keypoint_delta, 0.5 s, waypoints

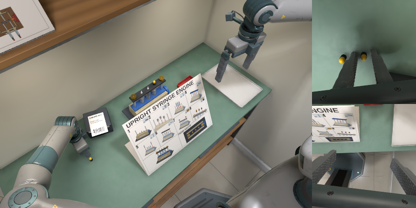R 295 611 563, 0 100 0, 87 0 49, 128. L -338 964 378, 0 100 0, -65 0 76, 32. Base. Camera 977, 0 83 56, 100 0 0

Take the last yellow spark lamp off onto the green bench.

R500500499501499501501500501 L505415503499500500499501500 B500500500
